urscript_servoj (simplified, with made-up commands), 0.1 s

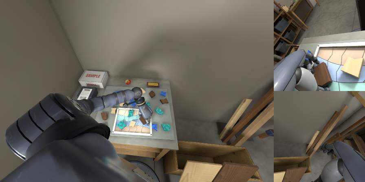R joints 52 73 -25 118 -109 90 -146, 487 -363 438, 0 0 -100, 100 0 0, 96, tips 15 -12 123, 21 106 124, 4 106 125, -13 107 122, -28 104 102. L joints 13 40 -31 90 79 -77 -86, 391 221 26, 0 0 -100, 21 98 0, 47, tips 15 -4 125, 15 -89 126, 6 -44 74, -10 -40 66, -21 -39 59. Torso joints 829. Head 40 50. Camera 109 49 736, 49 41 -77, 64 -77 0
right: servoj([0.9125, 1.2678, -0.4441, 2.0636, -1.9049, 1.5683, -2.5418])
right: rq_move(0)
right: set_thumb([0.015, -0.012, 0.123])
right: set_index([0.021, 0.106, 0.124])
right: set_middle([0.004, 0.106, 0.125])
right: set_ring([-0.013, 0.107, 0.122])
right: set_little([-0.028, 0.104, 0.102])
left: servoj([0.2197, 0.6980, -0.5435, 1.5643, 1.3704, -1.3389, -1.4993])
left: rq_move(130)
left: set_thumb([0.015, -0.004, 0.125])
left: set_index([0.015, -0.089, 0.126])
left: set_middle([0.006, -0.044, 0.074])
left: set_ring([-0.010, -0.040, 0.066])
left: set_little([-0.021, -0.039, 0.059])
set_torso([0.829])
set_head([0.6989, 0.8725])

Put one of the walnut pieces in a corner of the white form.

left: servoj([0.2172, 0.7013, -0.5414, 1.5690, 1.3722, -1.3396, -1.4983])
left: rq_move(141)
left: set_thumb([0.015, -0.008, 0.125])
left: set_index([0.015, -0.085, 0.126])
left: set_middle([0.007, -0.044, 0.074])
